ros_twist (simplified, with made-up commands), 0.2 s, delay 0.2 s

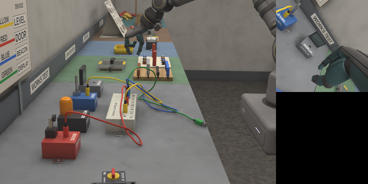R 528 -342 1027, -3 -20 -98, 99 -11 0, 9, tips 13 24 104, 13 55 105, 5 37 62. Base. Camera 474 1023 1290, 3 -96 -29, -100 -3 1

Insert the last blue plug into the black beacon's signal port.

twist: {linear: {x: -0.014, y: -0.007, z: -0.090}, angular: {x: -0.10, y: 0.03, z: 0.03}}
gripper: {position: 0.009}
thumb: {thumb_x: 0.000, thumb_y: 0.000, thumb_z: 0.000}
index: {index_x: 0.000, index_y: 0.000, index_z: 0.000}
middle: {middle_x: 0.000, middle_y: 0.000, middle_z: 0.000}
cmd_vel: {linear: {x: 0.000, y: 0.000}, angular: {z: 0.00}}
